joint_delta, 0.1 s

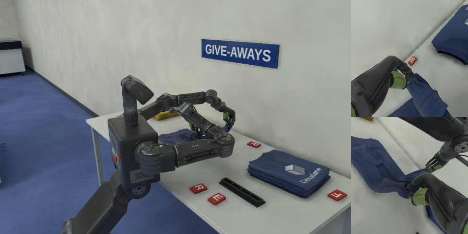R joints 90 6 -73 109 55 -90 66, 408 124 194, 10 6 -99, 84 53 11, 0, tips 12 54 118, 22 60 126, 2 59 126, -13 53 122, -28 54 109. L joints 96 33 -82 79 64 -74 49, 643 160 192, 5 -1 -100, -100 0 -5, 0, tips 11 -51 119, 21 -58 125, 3 -61 126, -13 -53 122, -28 -55 109. Torso joints 331. Base. Camera -241 -1203 828, 35 87 -34, 92 -38 -3

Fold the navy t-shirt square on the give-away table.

R501497500498500499500500t508526482i497473488m503486493r500500500l500500500 L500503501502500501499500t510470480i499524488m502515492r500500500l500500500 B496524500
